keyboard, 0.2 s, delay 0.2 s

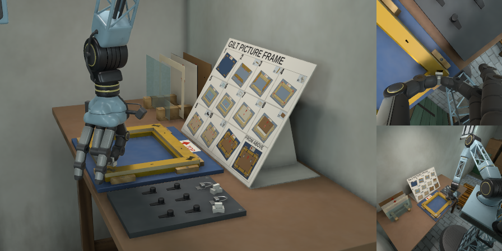R -197 488 1193, 0 100 -1, -40 -1 -92, 5, tips 0 -16 159, 30 99 175, 0 12 161, -30 96 176. Base. Camera 538, 0 31 95, 100 0 0

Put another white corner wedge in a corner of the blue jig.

> f7 e1 j1 x5 index 0 -3 1
